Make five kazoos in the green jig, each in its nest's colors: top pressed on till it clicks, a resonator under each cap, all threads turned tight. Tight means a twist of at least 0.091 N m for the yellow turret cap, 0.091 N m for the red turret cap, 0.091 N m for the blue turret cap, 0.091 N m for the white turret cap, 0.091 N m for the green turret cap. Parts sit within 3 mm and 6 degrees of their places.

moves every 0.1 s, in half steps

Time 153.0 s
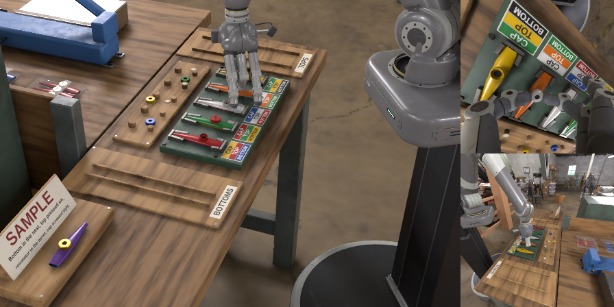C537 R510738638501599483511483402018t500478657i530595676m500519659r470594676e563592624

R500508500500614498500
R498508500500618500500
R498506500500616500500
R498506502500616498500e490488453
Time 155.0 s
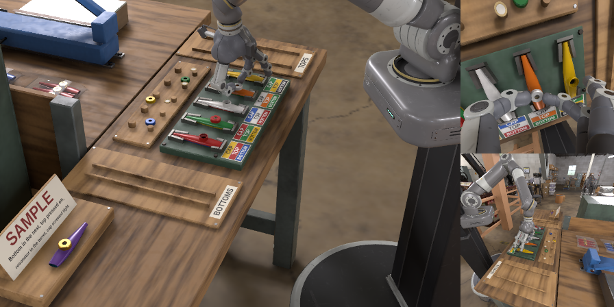C537 R509738639512599512571484569018t500478658i530595676m500519659r470594676e537614557

R502506498500616500500
R502508498500618500500
R502508498500618500500
R502508500498616500500
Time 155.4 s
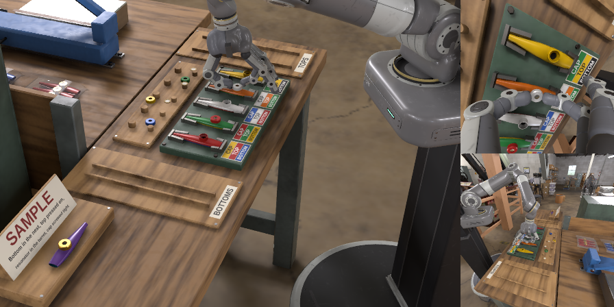C537 R509738639517599501599483499018t500478658i530595676m500519659r470594676e529628555

R500508500498616502500
R500506500500616502500
R500506500500616500500
R500508500500608500500e482552498
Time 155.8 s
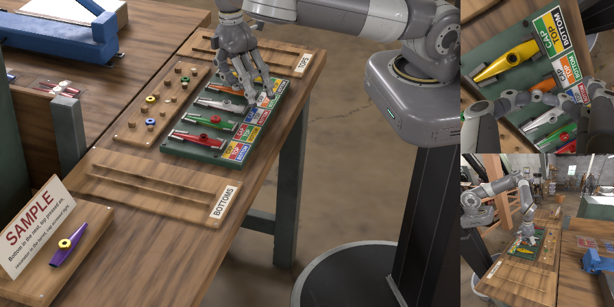C537 R510738639509599487553484417018t500478658i530595676m500519659r470594676e524638556

R500506500500578500500e488540495
R498506500498544500500
R498506500498518500500
hold
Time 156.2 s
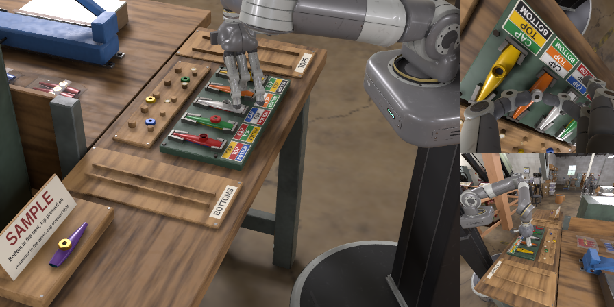C537 R510738638505599484527483405018t500478658i530595676m500519659r470594676e522643556

hold
R498502500t500504498m500493498
R498498500t500501500m500498500
Rt500499500m500501500
Rt500497500m500502500
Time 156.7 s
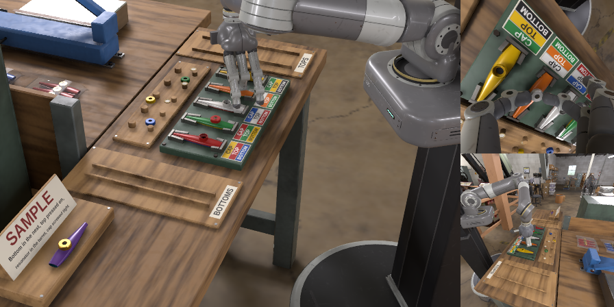C537 R509738639505599484527483405018t500478658i530595676m500519660r470594676e522643556

R498498500500488500500t500496500m500504500
R500498500500468500500t500496500i500507497r500507497
R500498498500434500500i500518490m500503500r500517491
R500500498500402500500t500499500i500520488r500519489
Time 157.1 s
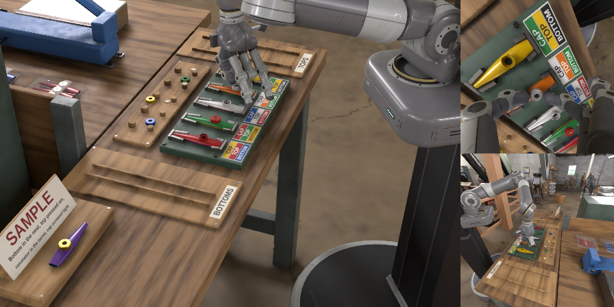C537 R509737638510599487560483422026t500474658i530606670m500523660r470606671e524639557

R498500498500386500500i500518488r500516489
R500500500502384500500i500513491r500514490
R500498500502386500500i500509493r500510492e525458486
R500498498500386500500i500505496r500507494
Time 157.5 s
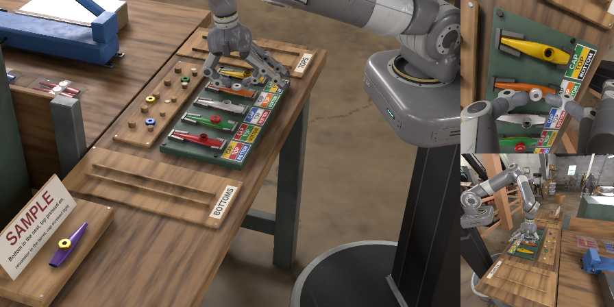C537 R509737639516599498598484487027t500474658i530622660m500524660r470621660e528629555

R500500498500386500500
R500500500500386500500i500501499
R502500498502386500500
R502500498502386500500i500501499
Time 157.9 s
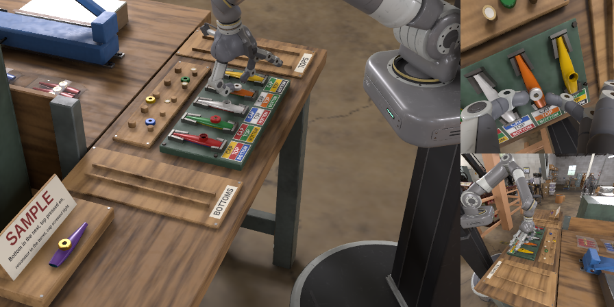C537 R509738639510599513563483576027t500474658i530622659m500524660r470624657e536615556

R502498498500386500500
R502498500500388500500
R502500502500392500500
R502500500500394500500
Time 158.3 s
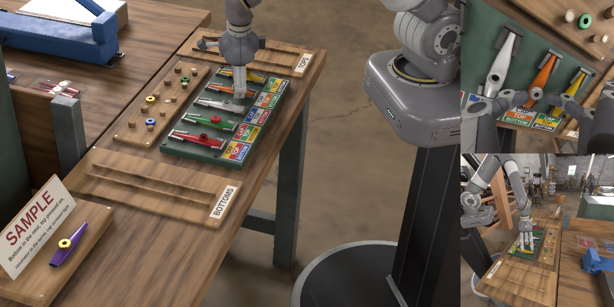C537 R509738639498599516483484597027t500474658i530623658m500524660r470624657e546599569

R502500500500400500500
R500498502500406500500
R500498502500410500500
R502500500498412500500e533476577
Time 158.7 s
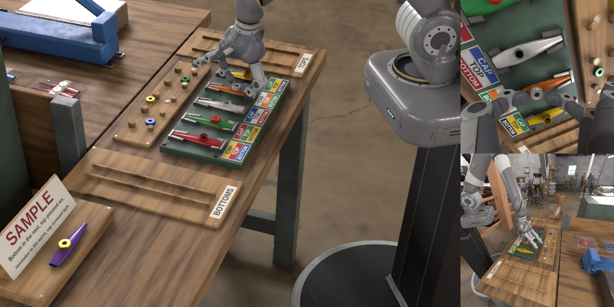C537 R509738639488599511422484560027t500474658i530623658m500524660r470624657e556589587

R502500500498412502500
R500500502498410502500
R500498502500408500500
R500500500500404500500
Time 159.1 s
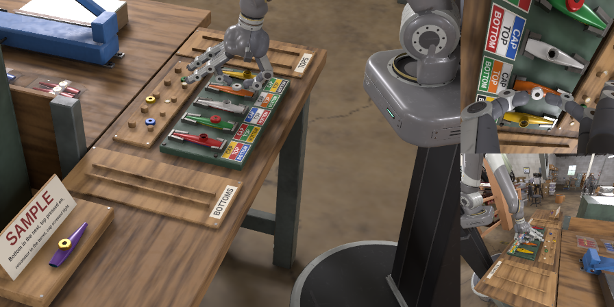C537 R509737638483599500402483494027t500474658i530623658m500524660r470624657e562586603

R500500500498402500500
R500500502498400500500
R500500502498394500500e500512542
R500502500500388498500
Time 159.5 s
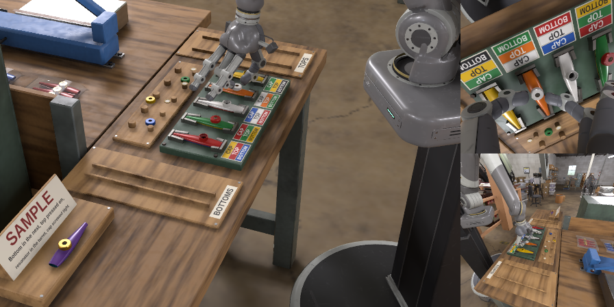C537 R509737638489599488436484425027t500474658i530623658m500524660r470624657e564588615

R498502500500386500500
R500502502500386500500
R500500502500386500500
R498502498500392498500
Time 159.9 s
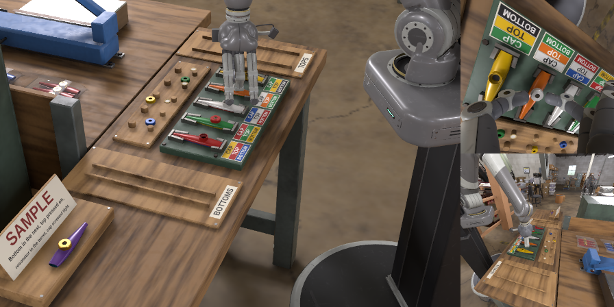C537 R509738639502599484518484403027t500474658i530623658m500524660r470624657e563591622

R498502498500424498500
R500502500500458500500
R502500500500482500500
R500500500
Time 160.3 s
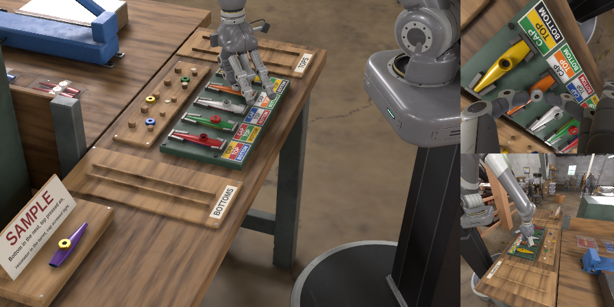C537 R510738638508599486546484413027t500474658i530623658m500524660r470624657e562593624

hold
hold
Rt500504500i500501499m500496500
Rt500505500m500495500
hold
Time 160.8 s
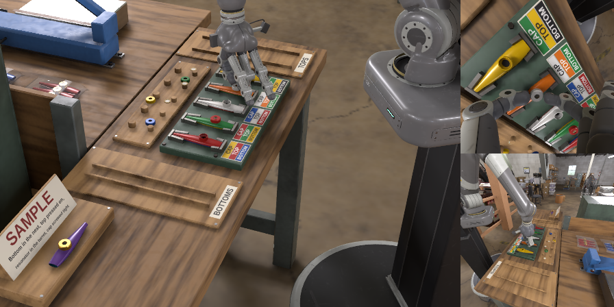C537 R509738638508599486546484413024t500475658i530623659m500522660r470624657e562593624

Rt500504500i500502498m500495500
Rt500503500m500499500
Rt500501499i500501499m500496498r500499501
Rt500504497i500498502m500490495r500494505
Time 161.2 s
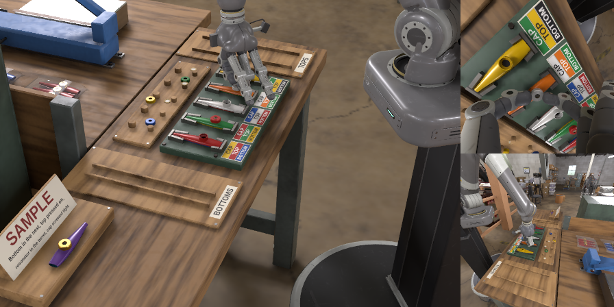C537 R509738638508599486546484412018t500478658i530622660m500519660r470624658e562593624

Rt500506495i500494505m500486492r500493506
R500500500500502500500i500492507r500492506
R500502500500512500500t500508496i500491506m500486493r500492506
R500504500500530500500i500493505r500492506
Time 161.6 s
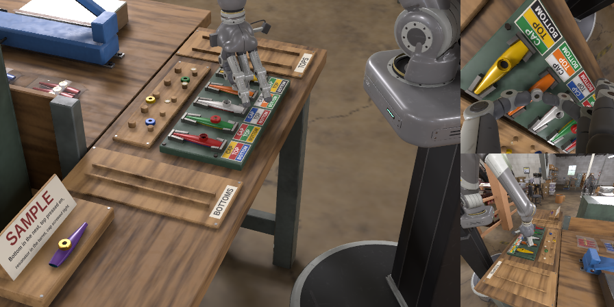C537 R509738638507599485539484409018t500477657i530611668m500519660r470614665e562593624

R502504500500566500500i500493505r500492505
R502504500500600500500i500492505r500492505
R502504500500614500500i500496503r500492505
R502504500500616500500r500492505
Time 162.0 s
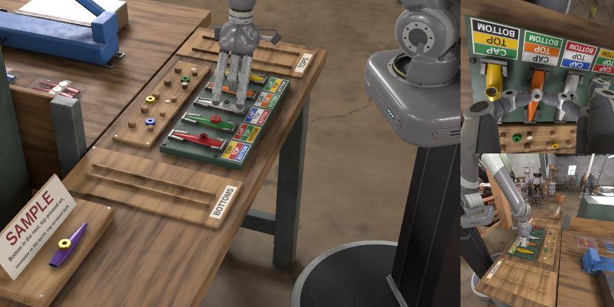C537 R509738638496599484478484404018t500478657i530605672m500519660r470606671e563591621

R500504500500616500500i500499500r500492504e500486462
R500504500500616500500i500502499r500493503
R500504500500612500500r500494503
R500504500500608500500
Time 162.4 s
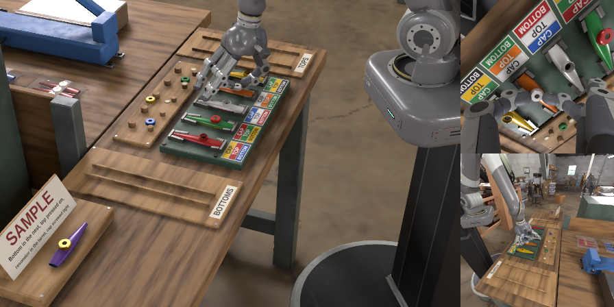C537 R509738638485599494408484465018t500478657i530605672m500519660r470596676e563588611

R500504500500602500500
R500504500500598500500
R502504500500596500500
R502504500500594500500e467512425
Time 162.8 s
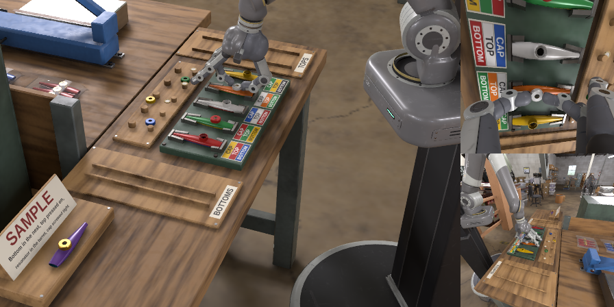C537 R509738639484599505406483529018t500478657i530606672m500519660r470595676e560587599

R500504500500592500500
R500504500500590500500
R502504500500592500500
R502504500500596498500
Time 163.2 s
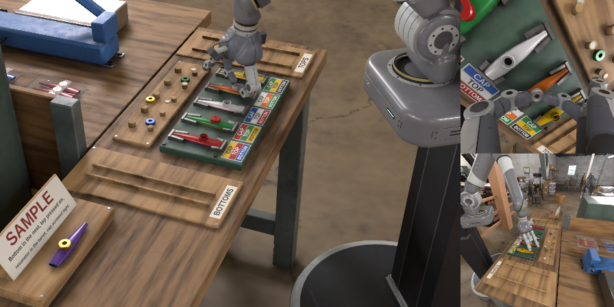C537 R509738639492599514456484588018t500478657i530606672m500519660r470595677e552592581

R502504500500600498500
R500504500502604498500
R500504500502610498500
R500504500502614500500
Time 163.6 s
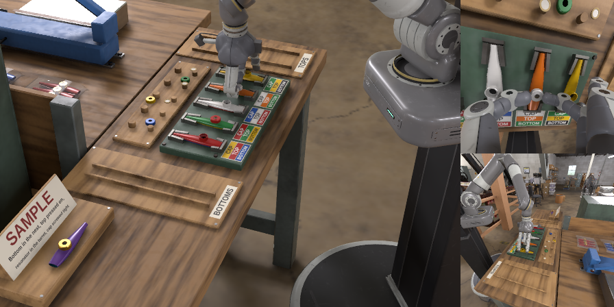C537 R509738639506599515534484593018t500478658i530606672m500519660r470595677e542605562

R500504500500616500500
R502504502500616500500
R502504500500616500500
R500504500500616500500e461572490
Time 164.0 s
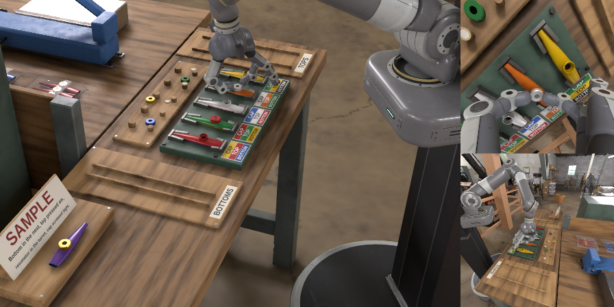C537 R509738639515599505593484532018t500478658i530606672m500519660r470595677e533621555

R500504500500616500500
R500504500500616500500
R502504500500618500500
R502504500498616500500
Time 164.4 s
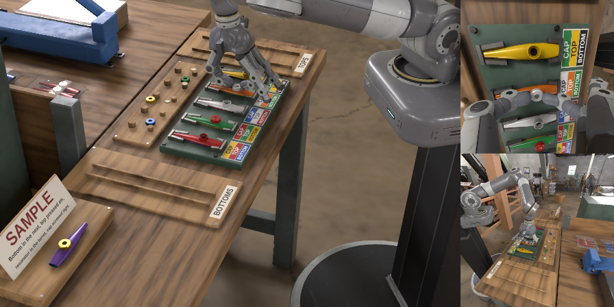C537 R509738639514599492583484447018t500478658i530606672m500519660r470595677e526634555

R500504500498616500500
R500504500498608500500
R500504500500578500500
R500504500500544500500
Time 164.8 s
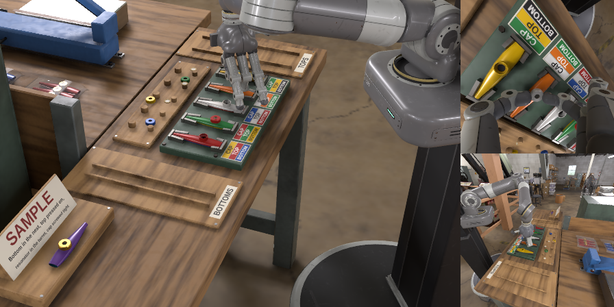C537 R509739638505599485532484406018t500478658i530606672m500519660r470595677e523643556

R500502500498520500500
hold
hold
R500504500500506500500m500485492
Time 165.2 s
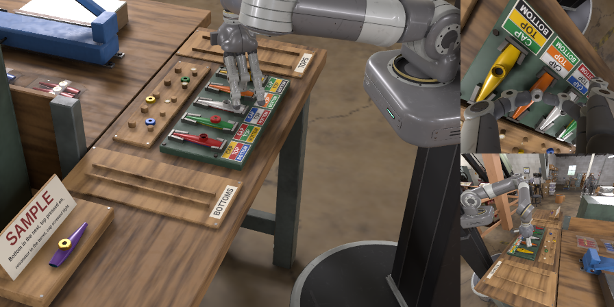C537 R509739639504599484526483405018t500478657i530606672m500519660r470595677e522643556

R500504500500512500500
hold
hold
R498502500500508500500
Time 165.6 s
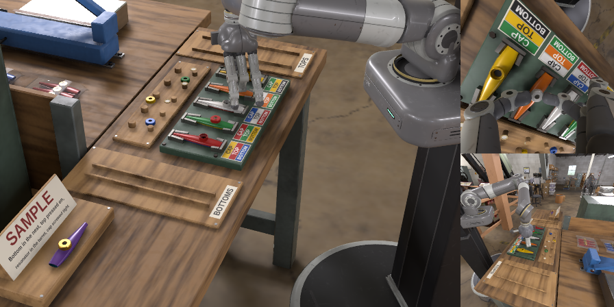C537 R509739639503599484522483404018t500478658i530606672m500519660r470595677e522644556

R498502500500512500500
R498502500500508500500
hold
hold
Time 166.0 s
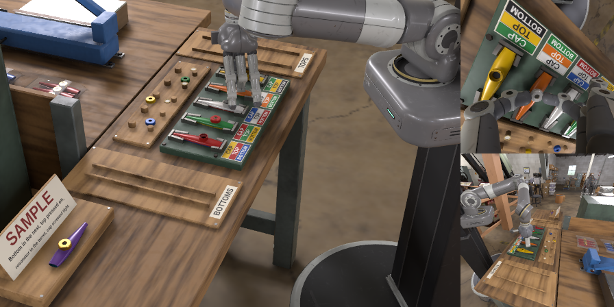C537 R509739638502599484517484403018t500478657i530606672m500519660r470595677e522645556

R500502500500506498500
R500502500500512498500
hold
R498502500500504500500
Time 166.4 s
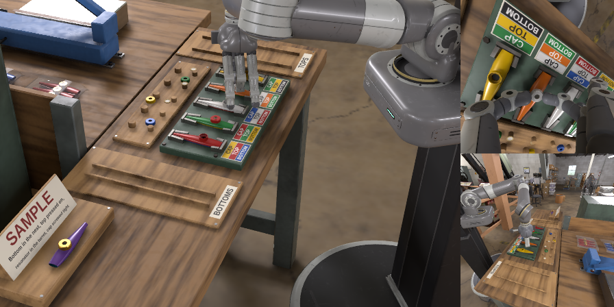C537 R509739638502599484512484402018t500478657i530606672m500519660r470595677e522645555

hold
hold
R500504500500542500500
R500504500500576500500
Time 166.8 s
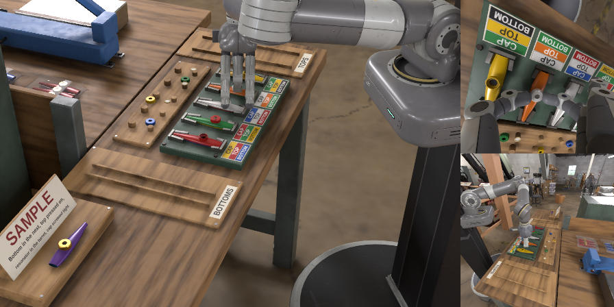C537 R509739638500599484499484401018t500478657i530606672m500519660r470595677e522647554

R500502500500554500500
hold
R498502502500504500500
hold
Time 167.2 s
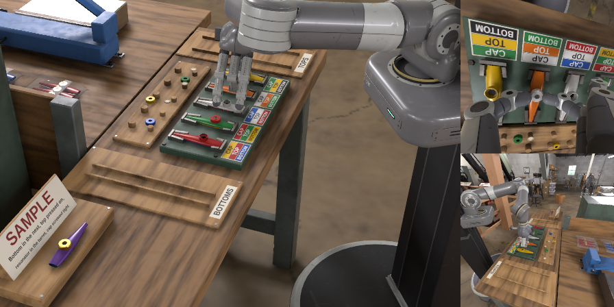C537 R509739638496599484476484404018t500478658i530606672m500519660r470595677e521651553

hold
R500502502500506500500
R500502502500510500500
R498502502500508500500
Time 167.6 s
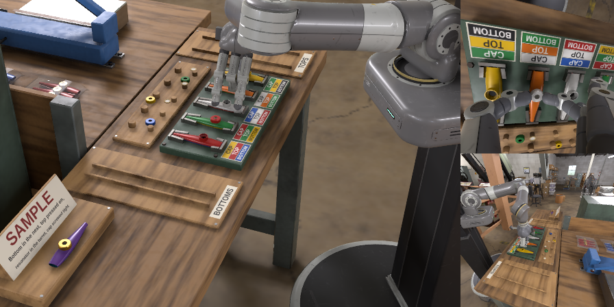C537 R509739638495599484472484405018t500478658i530606672m500519660r470595677e521652553

hold
hold
R500502500500524500500e499532492
R500502500500544500500e498566484
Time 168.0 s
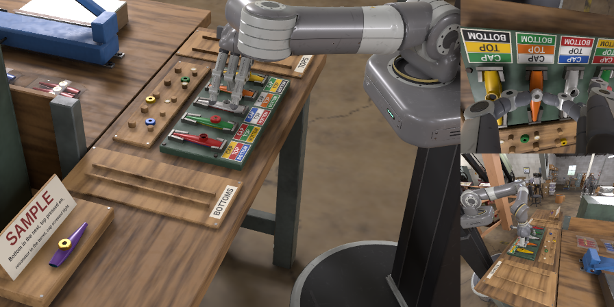C537 R509739638493599485460484410018t500478658i530606672m500519660r470595677e521654552

R500502500500532500500
R498504502
hold
R498504502500502500500
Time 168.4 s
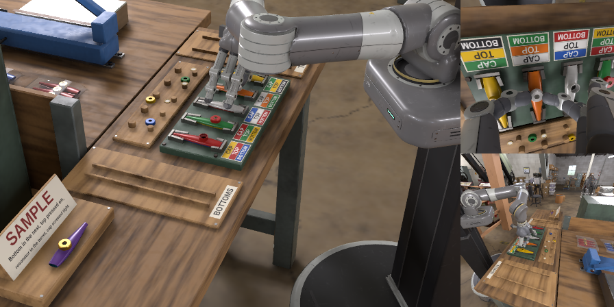C537 R509738638492599486452484414018t500478658i530606672m500519660r470595677e521660550

hold
Rt500506498i500501499m500488494e498512502
R500502502t500502499m500496498
R500500502t500499500i500501500m500501500e498518500
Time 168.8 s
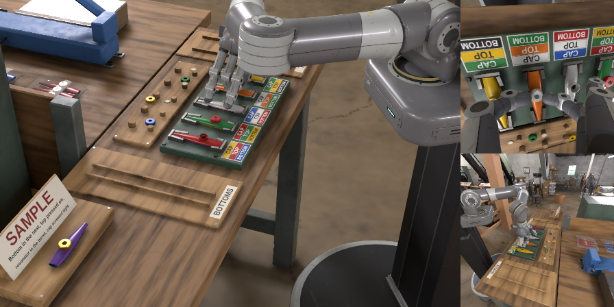C537 R509738638492599486452484414018t500478658i530603673m500519660r470595677e521661550

Rt500498500m500502500e500514500
R498500500t500496500m500504500
Rt500496500m500504500
Ri500504498r500505497
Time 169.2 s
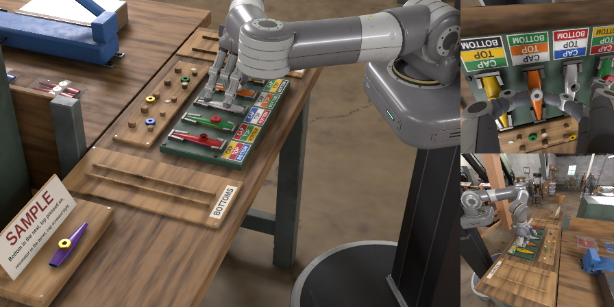C537 R509738638492599486452484414025t500474658i530606671m500523660r470595676e521663550

Rt500499500i500511492m500502500r500517491
Ri500513491r500517491
Ri500511492r500516490
R500494500i500509493r500512491e500506500
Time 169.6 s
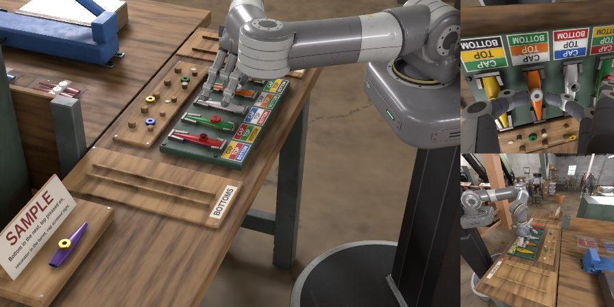C537 R509738638492599486452484414027t500474658i530620661m500524660r470614666e521663550

R500484500500498500500t500505500i500506494m500496500r500512490e498506500
R498468502500492500500t500503499i500503497m500495498r500508493e500482502
R492458503500480500500t500511495i500498501m500483491r500499500e501456506
R483466506502450498500t500501500i500501499m500497499r500502498e501450514
